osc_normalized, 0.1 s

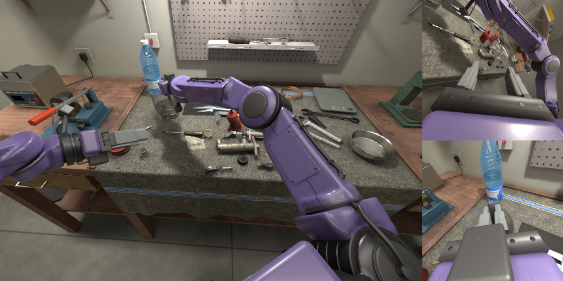R 863 -201 1066, 95 7 -31, 9 -99 5, 13. L 506 -24 1125, 16 -92 -34, -64 -36 68, 59. Camera 122 -38 1457, 62 -33 -72, -47 -88 0

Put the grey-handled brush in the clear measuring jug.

[0.000, 0.000, 0.000, 0.000, 0.000, 0.000, 1.00, 0.000, 0.000, 0.000, 0.000, 0.000, 0.000, -0.27]
